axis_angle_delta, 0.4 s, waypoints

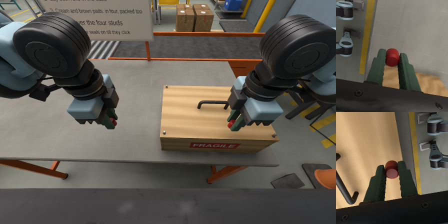R 379 -190 184, -3 0 -100, -100 1 3, 21. L 384 163 187, 0 0 -100, 100 0 0, 21. Base. Head 0 53. Camera 196 0 480, 60 0 -80, 0 -100 0

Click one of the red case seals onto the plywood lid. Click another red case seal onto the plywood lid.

right position: 0.0 0.0 0.0; gripper: 0.0
left position: 0.0 0.0 0.0; gripper: 0.0
base: -0.2 -4.2 -0.1
